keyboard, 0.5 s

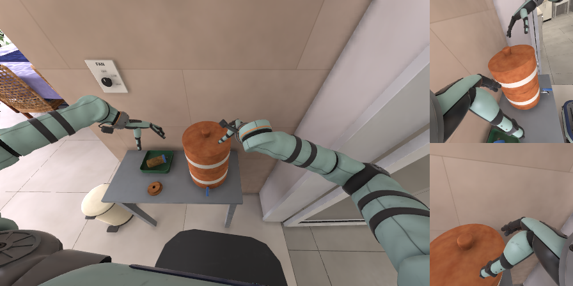R 40 386 383, -56 78 28, 45 -1 89, 81, tips 13 -6 104, 18 88 105, 3 86 106. L -254 431 379, 22 94 -27, -77 0 -64, 81, tips 13 11 103, 18 -89 104, 3 -89 105. Base. Head 7 47. Camera 758, 0 76 66, 100 0 0

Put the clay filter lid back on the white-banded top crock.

R> d74 f8 s40 i3 e1 j5
